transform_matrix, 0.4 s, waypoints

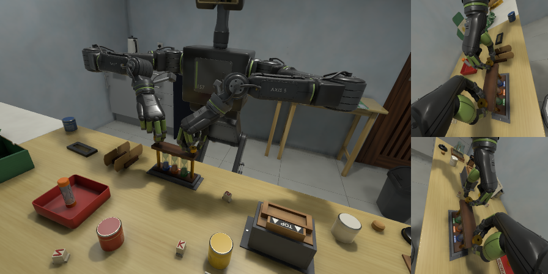R 421 -64 143, 0 0 -100, 63 77 0, 18, tips 15 30 124, 25 62 126, 7 64 125, -10 43 56, -22 42 51. L 427 69 143, -2 -1 -100, -56 83 0, 18, tips 15 -30 125, 24 -63 126, 6 -63 125, -10 -43 56, -22 -42 51. Base. Camera 912 278 466, -83 -29 -48, -37 93 7
right matrix: -0.773 0.634 -0.003 0.421 0.634 0.773 -0.001 -0.064 0.002 -0.003 -1.000 0.143; gripper: 0.018; thumb: 0.015 0.030 0.124; index: 0.025 0.062 0.126; middle: 0.007 0.064 0.125; ring: -0.010 0.043 0.056; little: -0.022 0.042 0.051
left matrix: -0.829 -0.559 -0.019 0.427 -0.559 0.829 -0.009 0.069 0.021 0.004 -1.000 0.143; gripper: 0.018; thumb: 0.015 -0.030 0.125; index: 0.024 -0.063 0.126; middle: 0.006 -0.063 0.125; ring: -0.010 -0.043 0.056; little: -0.022 -0.042 0.051
base: 0.000 0.000 0.000

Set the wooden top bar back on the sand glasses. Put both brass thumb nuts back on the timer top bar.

right matrix: -0.773 0.634 -0.003 0.421 0.634 0.773 0.000 -0.064 0.002 -0.002 -1.000 0.141; gripper: 0.003; thumb: 0.018 0.046 0.119; index: 0.023 0.053 0.123; middle: 0.006 0.058 0.122; ring: -0.010 0.044 0.056
left matrix: -0.829 -0.559 -0.019 0.427 -0.559 0.829 -0.008 0.068 0.020 0.004 -1.000 0.142; gripper: 0.003; thumb: 0.017 -0.045 0.120; index: 0.022 -0.054 0.123; middle: 0.006 -0.056 0.122; ring: -0.011 -0.042 0.056
